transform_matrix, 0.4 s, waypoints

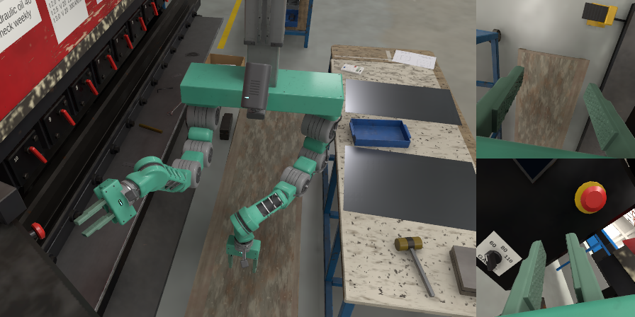R 776 -364 1471, 89 -46 -1, -19 -38 90, 27. L 493 -1 985, 3 -1 -100, -8 -100 1, 76. Base. Camera 1343 106 2247, -75 -11 -65, -15 99 0
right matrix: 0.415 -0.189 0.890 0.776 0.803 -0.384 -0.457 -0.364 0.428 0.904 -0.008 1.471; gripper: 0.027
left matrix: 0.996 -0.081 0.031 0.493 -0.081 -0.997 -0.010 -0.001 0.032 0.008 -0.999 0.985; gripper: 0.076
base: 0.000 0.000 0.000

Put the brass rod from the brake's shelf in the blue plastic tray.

right matrix: 0.596 0.215 0.774 0.712 0.770 -0.425 -0.475 -0.325 0.227 0.879 -0.419 1.321; gripper: 0.071
left matrix: 0.973 -0.212 0.091 0.524 -0.212 -0.977 -0.016 0.036 0.093 -0.004 -0.996 1.004; gripper: 0.072
